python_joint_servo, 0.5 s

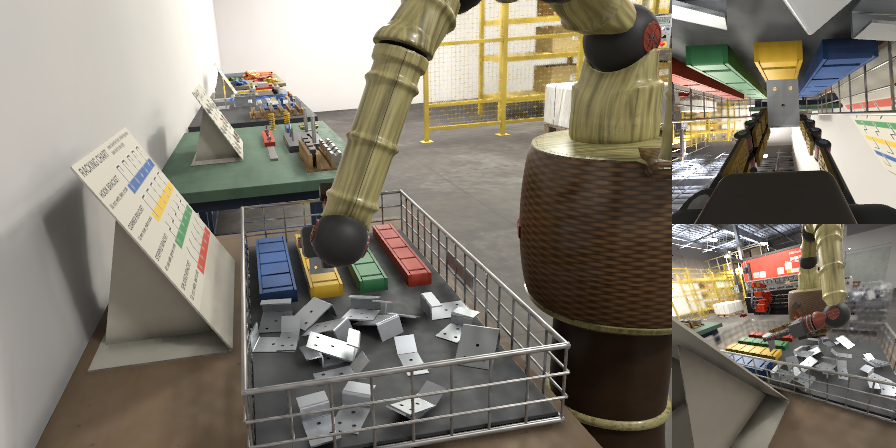R joints -46 56 26 71 -62 82 -24, 579 224 128, 38 -86 -34, 91 41 0, 47. Torso joints 291. Base. Camera 264 1210 500, 26 -91 -31, -97 -25 -6
arm.servo_j([-0.807, 0.974, 0.460, 1.245, -1.080, 1.425, -0.423])
arm.gripper.move(0.047)
torso.move(0.291)
base.move(0.000, 0.000, 0.000)

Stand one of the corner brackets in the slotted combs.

arm.servo_j([-0.814, 1.014, 0.457, 1.217, -1.073, 1.430, -0.421])
arm.gripper.move(0.038)
